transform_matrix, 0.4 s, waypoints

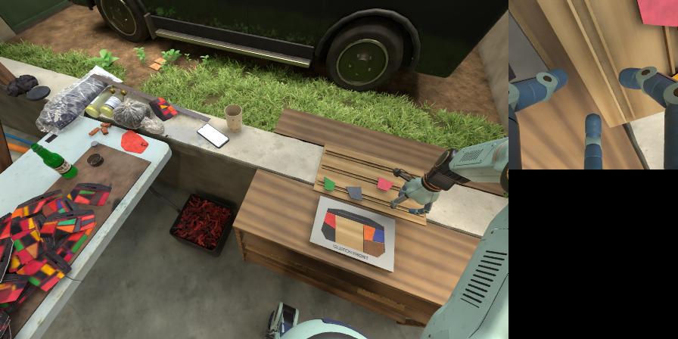R 550 -118 72, 0 0 -100, 64 -77 0, 56, tips 0 -36 147, 31 18 147, -31 18 146. Base. Camera 33 239 808, 49 22 -84, 42 -91 0
matrix: 0.772 0.635 0.004 0.550 0.635 -0.772 0.000 -0.118 0.003 0.002 -1.000 0.072; gripper: 0.056; thumb: 0.000 -0.036 0.147; index: 0.031 0.018 0.147; middle: -0.031 0.018 0.146
base: 0.000 0.000 0.000

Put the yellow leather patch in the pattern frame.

matrix: 0.718 0.696 0.010 0.635 0.696 -0.718 -0.006 -0.168 0.002 0.011 -1.000 0.063
